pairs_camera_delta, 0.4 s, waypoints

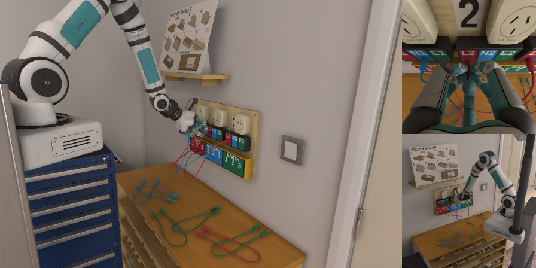R 0 -3 1126, 64 51 58, -12 81 -58, 15, tips 0 -18 147, 18 -6 147, 5 6 143, 12 -17 93, -10 -4 144. Camera 593, 2 -97 -26

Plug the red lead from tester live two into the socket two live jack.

position x=+6 y=-3 z=+4 rotation rx=+0.0 ry=+0.0 rz=+0.0 grip=-2 index index_x=+0 index_y=+0 index_z=+0 middle middle_x=-7 middle_y=-8 middle_z=-7 ring ring_x=+0 ring_y=+0 ring_z=+0 little little_x=+9 little_y=+5 little_z=-6
